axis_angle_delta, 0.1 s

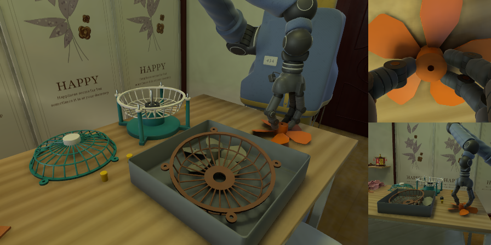R 520 109 46, 0 0 -100, -83 55 0, 30, tips 0 -27 176, 15 26 178, -15 25 178. Base. Camera 1295 236 384, -75 -51 -43, -56 83 -1

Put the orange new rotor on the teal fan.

position: 0.2 -0.3 1.3; rotation: 0.09 0.16 0.98 0.5; gripper: 1.6; thumb: 0.0 1.4 -0.4; index: 0.0 -1.1 -0.3; middle: 0.0 -1.0 -0.3
base: 0.0 0.0 0.0
